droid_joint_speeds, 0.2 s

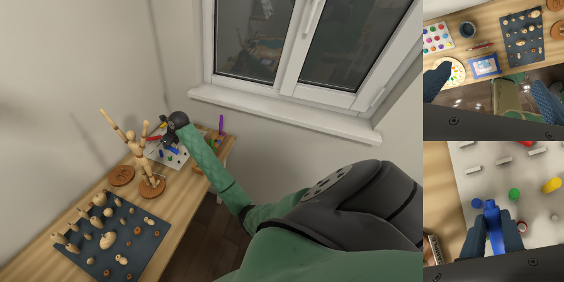R joints 16 12 -4 110 24 -98 -14, 774 -252 867, 41 21 -89, 44 -90 -1, 21. L joints 144 61 -114 120 123 -99 56, 562 310 1411, 0 0 -100, 0 -100 0, 110. Torso joints 748. Base. Head -37 43. Camera 128 -46 1512, 58 -43 -69, -60 -80 1

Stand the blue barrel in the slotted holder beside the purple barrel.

[-0.43, -0.04, 0.46, 0.33, 0.46, 0.89, -0.40, 0.84, -0.01, -0.01, 0.00, -0.01, 0.00, 0.00, -0.01, 0.00, 0.000, 0.000, 0.000, 0.00, 0.00, 0.00]
